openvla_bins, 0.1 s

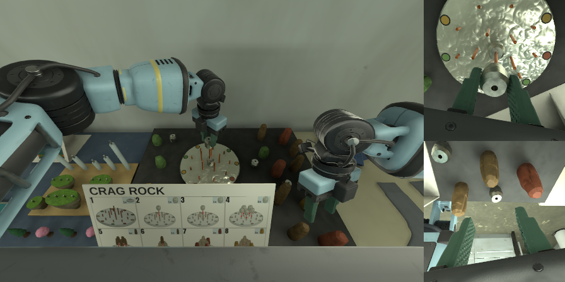R 259 170 364, 12 90 42, 95 -23 22, 52. L -11 -2 555, -1 70 72, 73 50 -47, 33. Base. Head 0 46. Camera 567, 0 -70 -72

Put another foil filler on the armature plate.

132 148 134 126 132 131 121 128 128 128 128 128 128 70 128 128 128 128 128
